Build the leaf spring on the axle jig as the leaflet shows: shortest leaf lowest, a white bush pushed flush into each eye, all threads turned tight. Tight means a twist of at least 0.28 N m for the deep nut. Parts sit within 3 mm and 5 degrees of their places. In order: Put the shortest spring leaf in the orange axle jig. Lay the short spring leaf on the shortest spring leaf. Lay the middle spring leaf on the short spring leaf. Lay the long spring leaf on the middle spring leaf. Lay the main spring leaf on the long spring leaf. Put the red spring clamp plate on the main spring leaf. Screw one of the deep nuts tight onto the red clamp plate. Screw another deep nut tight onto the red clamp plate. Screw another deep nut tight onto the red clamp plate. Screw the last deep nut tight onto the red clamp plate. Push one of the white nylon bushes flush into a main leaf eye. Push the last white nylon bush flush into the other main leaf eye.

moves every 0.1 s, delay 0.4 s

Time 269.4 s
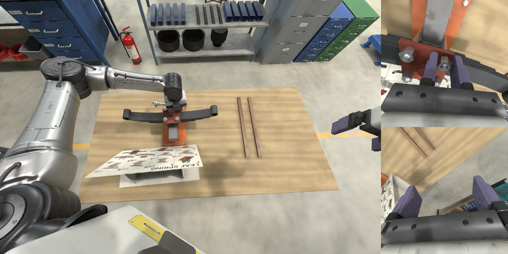C568 R617593280500600500589500454094e629544199 L484655338500600500596500527026e407585324

L500500500500445500500
L500501500500445500500e500504499
L500500501500445500500
L500500500500445500500
L500500499500445500500
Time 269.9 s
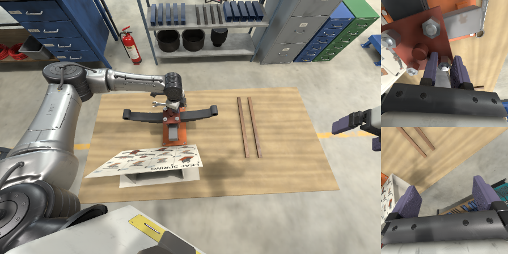C568 R617593280500600500589500454094e629544199 L484655338500600500528500596026e406588323

L500500500500445500500e499505498
L500500500500445499500
L500500500500445499500
L500500500500445500500
L500500500500445500500e500504499
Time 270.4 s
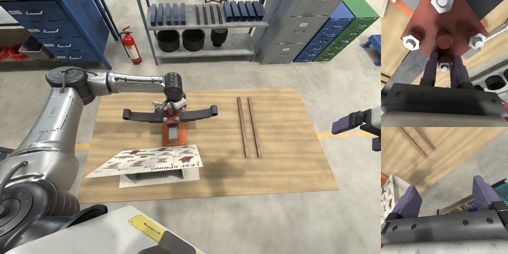C568 R617593280500600500589500454094e629544199 L484655338499600500434500575026e406592322

L500500500500446500500
L500500500500445500500
L500500500500449500500
L500500500500468500500
L500500500500488500500
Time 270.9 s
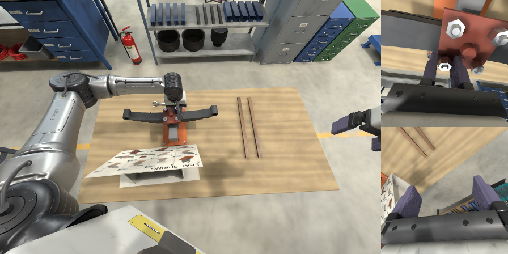C568 R617593280500600500589500454094e629544199 L484655338500600500401500484026e405595321

L500500500500498500500
hold
L500500500500500500474
hold
hold
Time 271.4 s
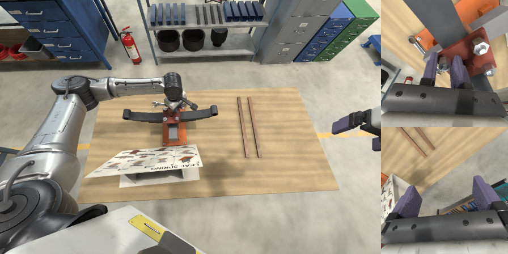C568 R617593280500600500589500454094e629544199 L484655338500600500434500425026e405598319

hold
L500500500500504500500
L500500500500523500500
L500500500500543500500e501492503
L500500500500553500500
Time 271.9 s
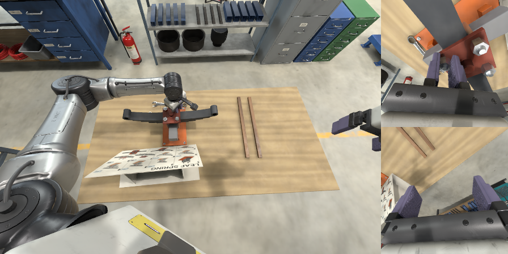C568 R617593280500600500589500454094e629544199 L484655338500600500434500425018e405598320

L501500501500554500500
L501500501500555500500
L501500501500555500500e501492503
L501500501500555500500
L501500501500555500500
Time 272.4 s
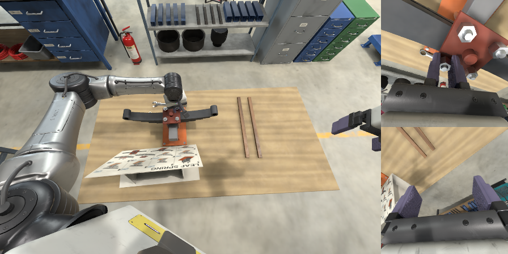C568 R617593280500600500589500454094e629544199 L484655338500600500403500477018e405595320

L501500501500555500500
L501500500500555500500e502492503
L501500500500555500500
L501500500500555500500
L501500500500555500500
